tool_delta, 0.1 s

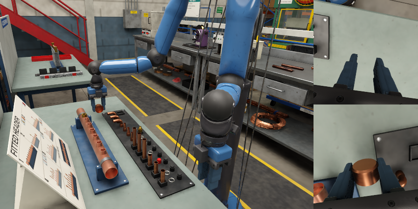R -309 505 1146, 0 100 0, 89 0 46, 44. L 150 427 497, 0 100 0, 46 0 -89, 32. Base. Camera 555, 1 38 92, 100 -2 0

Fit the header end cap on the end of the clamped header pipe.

R501447495501500500490 L501500500 B500500500
